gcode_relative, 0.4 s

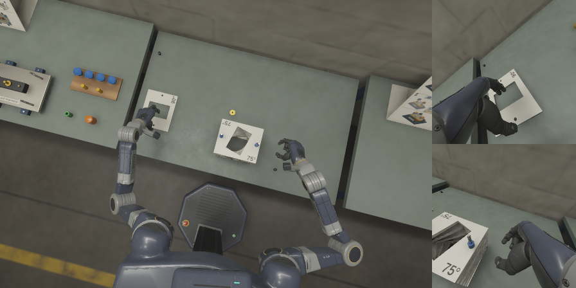R 509 -179 226, 0 43 -90, 100 0 0, 19, tips 15 23 124, 15 70 126, 6 44 74, -10 40 66, -22 39 59. L 514 426 94, 0 -3 -100, -100 0 0, 76, tips 15 -1 125, 23 -92 126, 6 -92 125, -10 -40 66, -21 -39 60. Base. Camera 344 69 1278, 11 2 -99, 25 -97 0

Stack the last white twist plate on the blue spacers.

T1 G91 G1 X0.0 Y0.0 Z0.0 A0.0 B0.0 C0.0 S19.1
T2 G91 G1 X0.9 Y16.2 Z-27.9 A1.2 B0.0 C-0.1 S76.1
